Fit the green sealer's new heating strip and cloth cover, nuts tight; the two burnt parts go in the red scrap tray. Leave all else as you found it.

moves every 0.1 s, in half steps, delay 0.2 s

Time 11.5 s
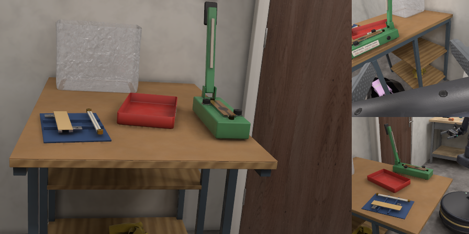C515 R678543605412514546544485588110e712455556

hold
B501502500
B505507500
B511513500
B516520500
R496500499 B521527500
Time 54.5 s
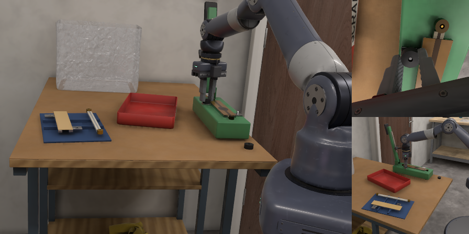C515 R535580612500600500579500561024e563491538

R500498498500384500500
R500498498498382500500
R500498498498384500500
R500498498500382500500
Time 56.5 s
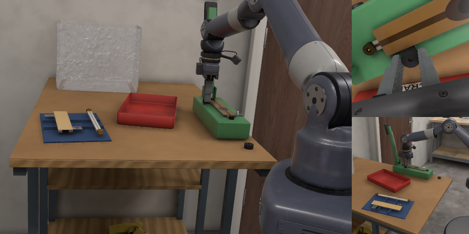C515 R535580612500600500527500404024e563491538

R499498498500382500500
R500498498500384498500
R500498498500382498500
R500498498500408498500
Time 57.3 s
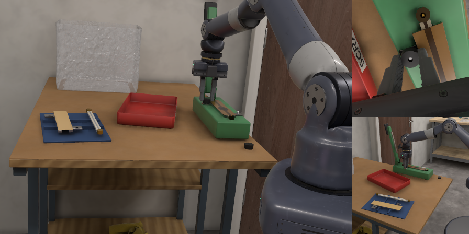C515 R535580612500600500599500512024e563491538

hold
R500498498500500500510
hold
hold
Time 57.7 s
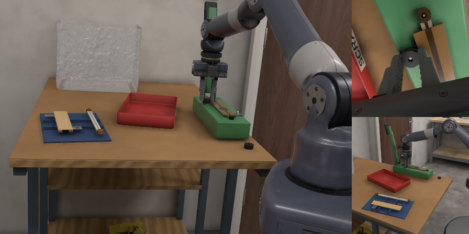C515 R535580612500600500599500513026e563491538

hold
R500498498500528500500
R500498498502576500500
R500498498502606500500
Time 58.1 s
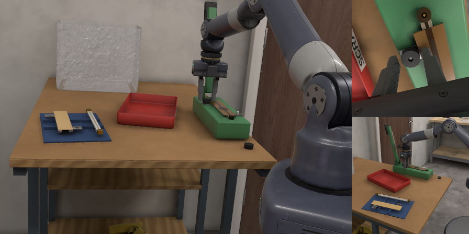C515 R535580612500600500599500510034e563491538

R500498498500616500500
R500498498500618500500
R500498498500616500500
R502498499500618500500
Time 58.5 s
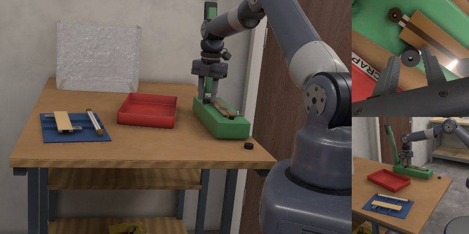C515 R535580612500600500577500436034e563491538

R502500500500618500500
R500500498502616500500
R500498498502616500500
R500496498500618500500
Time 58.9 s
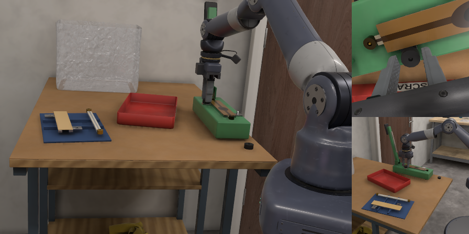C515 R535580612500600500487500401034e563491538

R500498498500616500500
R500500498500618500500
R500498498502618500500
R502498499502618500500
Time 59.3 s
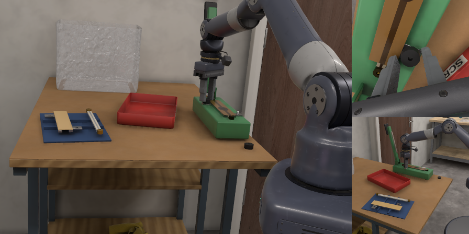C515 R535580612501600500414500448034e563491538

R500498498501620502500
R500498498500618502500
R500498498500616500500
R500500498500620500500
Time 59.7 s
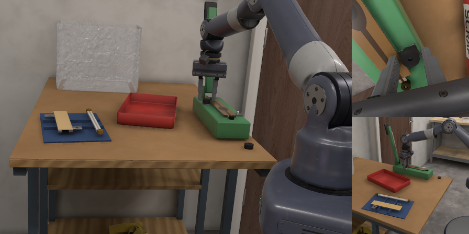C515 R535580612500600500403500524034e563491538

R500498498502616500500
R502498499502616500500
R500498498502618500500
R500498500500618500500
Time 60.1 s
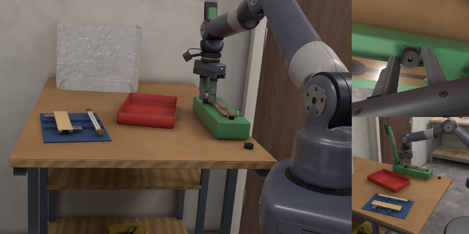C515 R535580612500600500458500591034e563491538

R500498500500618500500
R500498498502620500500
R500498498502618500500
R500498498502592500500
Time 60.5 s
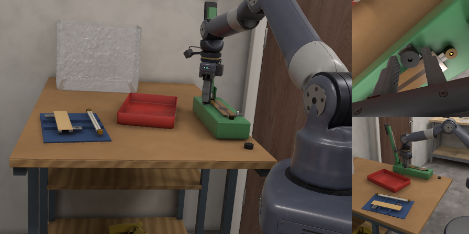C515 R535580613500600499545500589034e563491538

R502500499500542500500
R500498498500510500500
hold
hold
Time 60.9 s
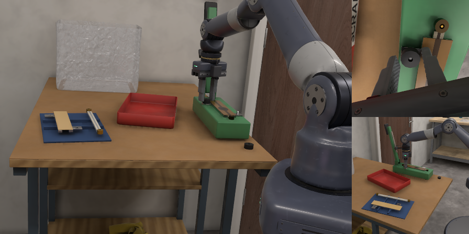C515 R535580613500600500584500554034e563491538

R500498498500500500466
hold
hold
hold
hold
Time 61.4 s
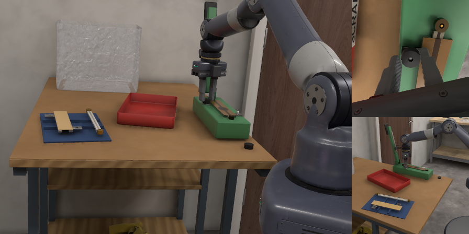C515 R535580613500600500584500554026e563491538

hold
R500498498500472500500
R500498498500426500500
R500498498500394500500
R500498498500382500500
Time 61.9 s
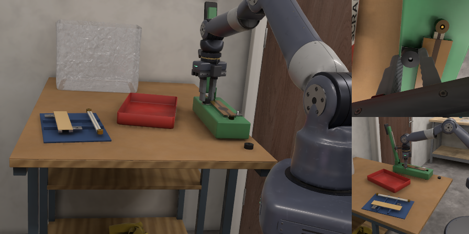C515 R535580612500600500567500574026e563491538

R502498499498382500500
R502498499498384500500
R502498499498384500500
R502498499498382500500
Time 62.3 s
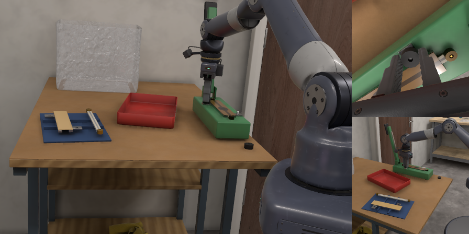C515 R535580612500600500495500600026e563491538

R502498500498384500500
R502498500498382500500
R502498500500382498500
R500498500500382498500
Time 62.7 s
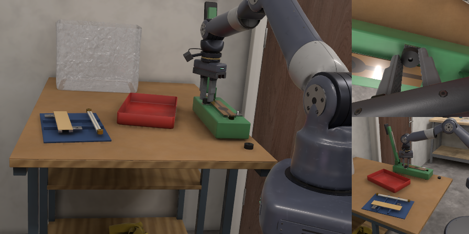C515 R535580612500600500419500559026e563491538

R500498500500380498500
R500498500500380498500
R500498500500380498500
R500498500500382498500
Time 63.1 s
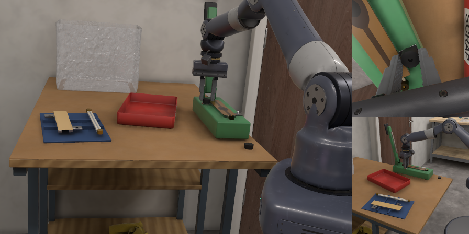C515 R535580612500600500404500473026e563491538

R500498500500382498500
R500498500500382498500
R500498500500382500500
R498498500500382500500
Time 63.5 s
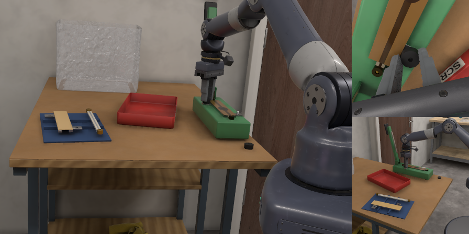C515 R535580612500600500472500404026e563491538

R498498500500382500500
R498498500500384500500
R498498500500384500500
R499498498500382500500
